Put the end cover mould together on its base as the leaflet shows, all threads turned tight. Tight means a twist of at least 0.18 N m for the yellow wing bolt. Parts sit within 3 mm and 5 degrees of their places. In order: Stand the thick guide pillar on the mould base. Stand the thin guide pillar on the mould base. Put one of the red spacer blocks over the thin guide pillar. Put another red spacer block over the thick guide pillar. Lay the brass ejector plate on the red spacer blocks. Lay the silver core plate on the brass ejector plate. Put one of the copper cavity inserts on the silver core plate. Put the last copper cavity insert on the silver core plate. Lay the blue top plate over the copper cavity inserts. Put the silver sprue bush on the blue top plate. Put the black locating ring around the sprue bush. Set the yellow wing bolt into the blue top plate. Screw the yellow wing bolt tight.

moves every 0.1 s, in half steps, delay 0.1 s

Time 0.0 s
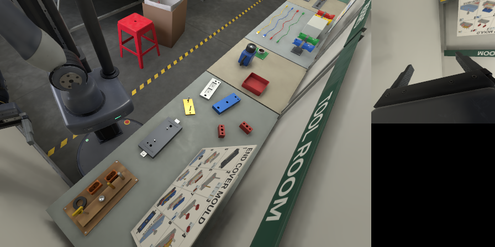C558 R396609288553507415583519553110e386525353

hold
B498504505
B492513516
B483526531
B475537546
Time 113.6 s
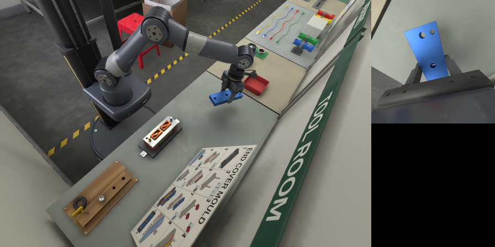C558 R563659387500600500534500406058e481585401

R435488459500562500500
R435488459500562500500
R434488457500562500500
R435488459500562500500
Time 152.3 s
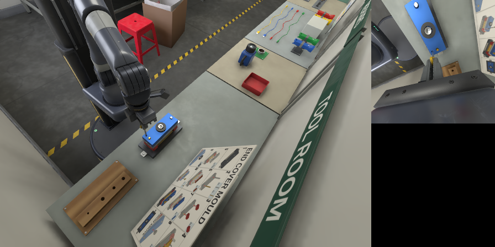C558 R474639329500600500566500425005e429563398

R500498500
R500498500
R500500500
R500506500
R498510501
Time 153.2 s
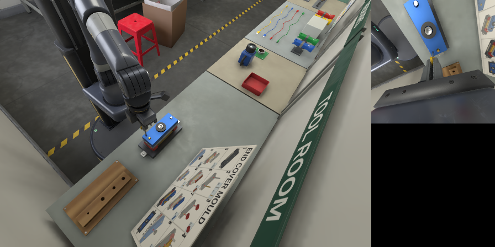C558 R474642329499600500566501425005e429563398

R499510498
R498510501
R498510501
R500510500
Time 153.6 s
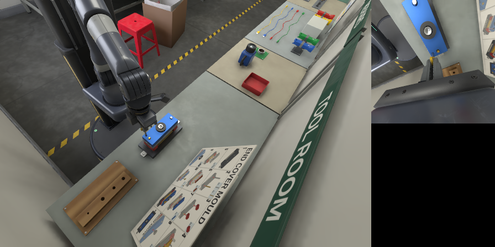C558 R474645329500600500566500425005e430563397

R500508500
R500508500
R498510501
R498510501
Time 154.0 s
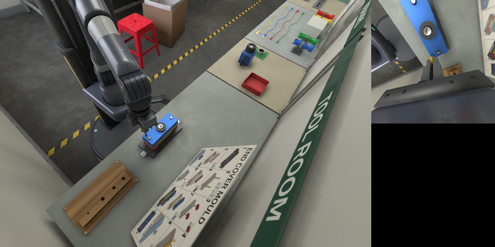C558 R474647329499600500566500425005e430563397

R497510499
R497510499
R498510501
R500508500
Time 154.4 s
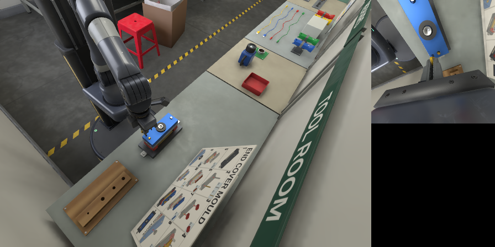C558 R474649329500600500566500425005e431563396

R500508500
R498510501
R498510501
R497510499
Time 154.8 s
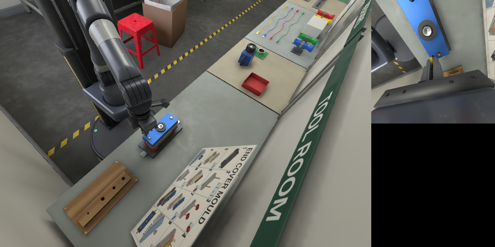C558 R474651329500600500566500425005e431564396

R499510498
R500510500
R500510500
R498506501
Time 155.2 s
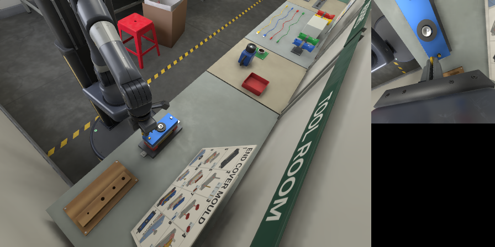C558 R474654329500600500566500425005e431564395

hold
hold
R500502500500508500500
R500502500500544500500
R500502500500578500500
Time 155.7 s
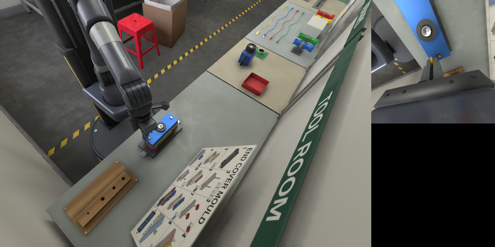C558 R474654329500600500564500423005e431564395

R500502500500594500500
R500502500500596500500
R500502500500598500500
R500502500500598500500
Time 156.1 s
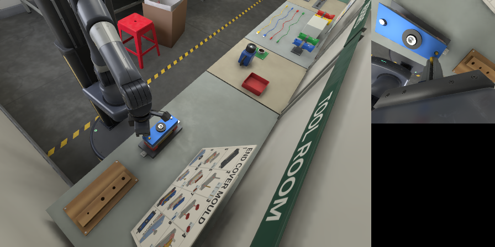C558 R474654329500600500507500400005e432564395

R499502498500596500500
R499502498500596500500
R499502498500598500500
R499502498498598501500
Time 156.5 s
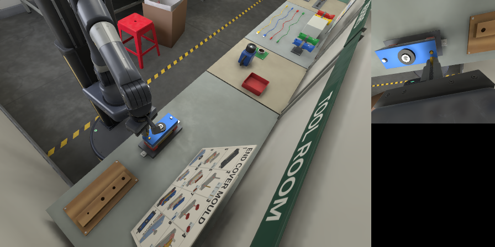C558 R474654329500600501439500420005e432564394

R499502498498596501500
R499502498500594500500
R499502498500598500500
R499502498498596501500
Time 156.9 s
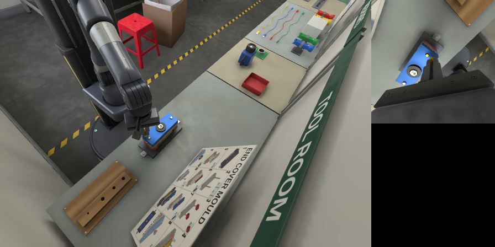C558 R474654329500600501402500480005e432564394

R499504498498596501500
R499502498500598500500
R497502499500598500500
R497502499498596501500
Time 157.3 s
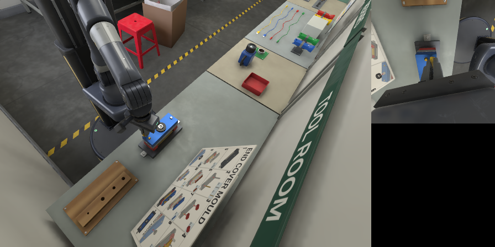C558 R474654329500600501413500549005e432564394

R497502499498596501500
R497502499498596501500
R497502499501598502500
R497504499501596502500
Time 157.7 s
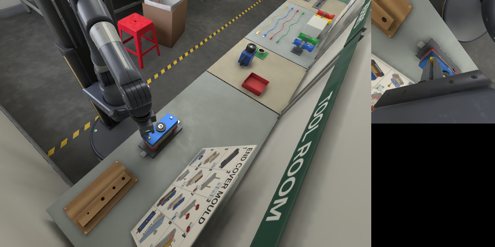C558 R474654329500600500467500594005e431564395

R497502499498596501500
R497502499498598501500
R497502499501592502500
R497502499501560502500
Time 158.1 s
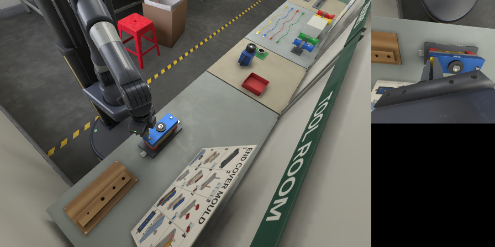C558 R474654329500600500537500593005e431564395

hold
hold
hold
R500500500500500500500
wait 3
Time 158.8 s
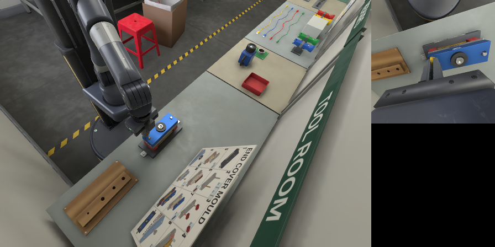C558 R474654329500600500560500580005e432564394

R500500500500500500535
hold
hold
hold
hold
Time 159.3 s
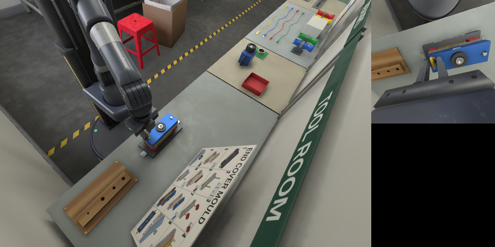C558 R474654329500600500560500580025e432564394

hold
R497500499500488500500
R497500499500448500500
R498502501500410500500
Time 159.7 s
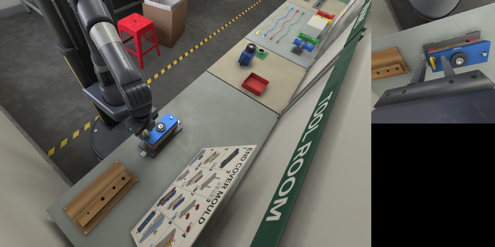C558 R474654329500600500557500582040e432564394

R498502501500396500500
R498500501500396500500
R498498501500392500500
R500500500502394499500
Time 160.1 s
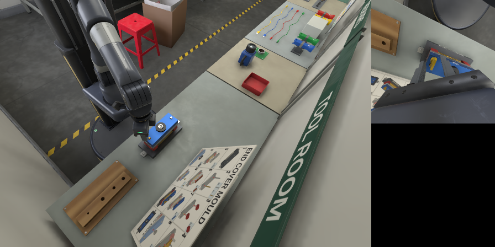C558 R474655329500600500479500598040e431564395

R500500500502392499500
R497500499500394500500
R498498501500396500500
R500500500500392500500
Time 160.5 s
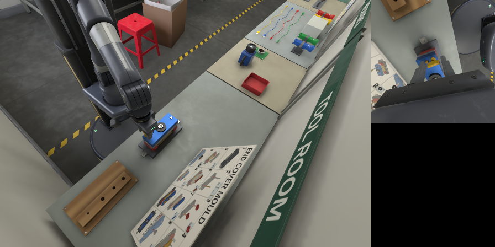C558 R474655329500600500421500561040e432564394

R500500500500394500500
R498500501500394500500
R498498501502394499500
R500498500502394499500
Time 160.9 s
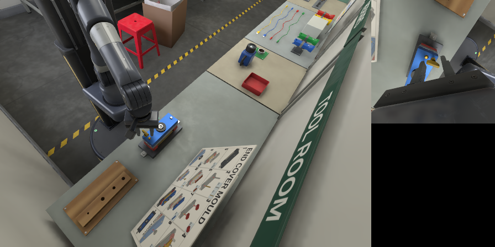C558 R474655329500600500403500475040e432564394

R499500498500396500500
R500500500500394500500
R498500501500396500500
R498500501500394500500
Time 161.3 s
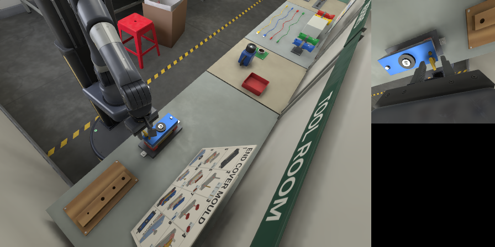C558 R474655329500600501442500419040e432564394

R498500501500392500500
R500500500500394500500
R500498500500392500500
R500498500500392500500
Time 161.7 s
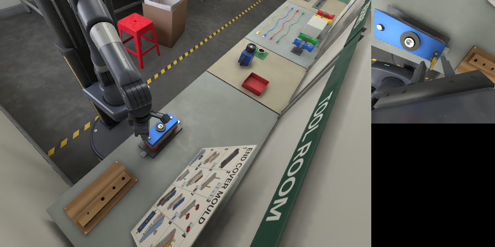C558 R474655329500600500527500404040e432564394

R500500500502396499500
R499500498502394499500
R497500499500394500500
R498498501500394500500
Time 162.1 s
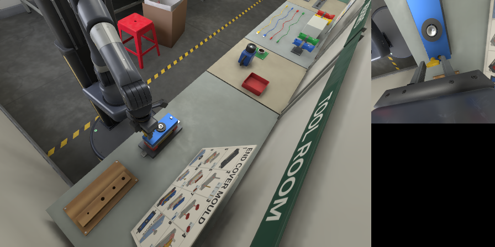C558 R474655329500600501583501444040e432564394

R500498500500394500500
R500500500500408500500
R498500501500446500500
hold
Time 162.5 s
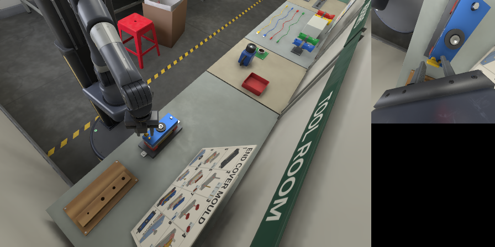C558 R474655329499600500599501516040e432564394

hold
R500500500500500500460
hold
hold
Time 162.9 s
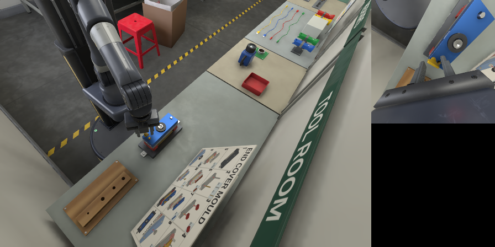C558 R474655329499600500597501524039e432564394

hold
hold
hold
hold
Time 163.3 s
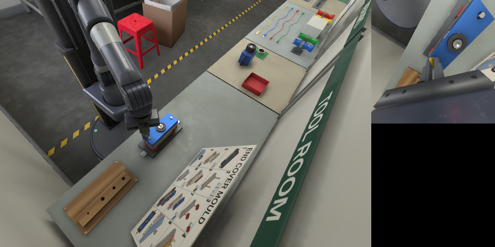C558 R474655329499600500597501524006e432564394

hold
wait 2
R498500501500546500500
R498500501500590500500
R498500501500606500500
